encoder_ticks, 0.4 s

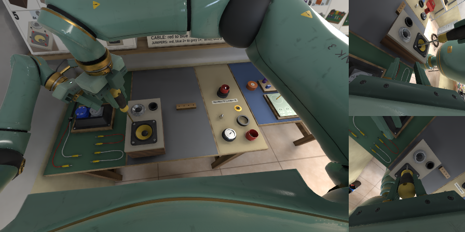R joints 106 -14 -96 75 -110 102 -4, 388 146 278, 0 0 -100, 87 -49 0, 31. L joints 38 38 -14 83 150 -144 -164, 445 267 186, -25 -70 -67, -83 -20 52, 40. Torso joints 359. Base. Head -5 59. Camera 126 -5 598, 51 -4 -86, -9 -100 0
3257,1894,956,2906,801,3208,2000,31,2481,2477,1887,2987,3750,409,184,40,359,0,0,2048,1992,2724

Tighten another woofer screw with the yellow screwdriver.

3288,1893,931,2924,849,3172,1387,1,2482,2479,1887,2990,3752,410,186,40,358,0,0,2048,1993,2723
